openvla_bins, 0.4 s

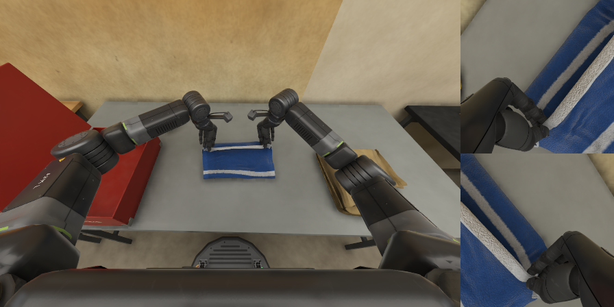R 149 -41 677, 11 85 51, -27 -46 84, 0, tips 15 38 125, 22 51 126, 2 50 125, -13 47 122, -28 49 110. L -87 -29 668, -8 86 50, -21 48 -85, 0, tips 15 -35 125, 21 -49 125, 7 -51 126, -12 -47 122, -28 -49 109. Base. Head 0 52. Camera 600, 0 -60 -80

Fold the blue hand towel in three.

129 132 162 98 135 122 0 128 128 128 128 128 128 128 128 128 128 128 128 128 128 128 126 134 160 97 122 132 0 128 128 128 128 128 128 128 128 128 128 128 128 128 128 128 128 128 128 128 128
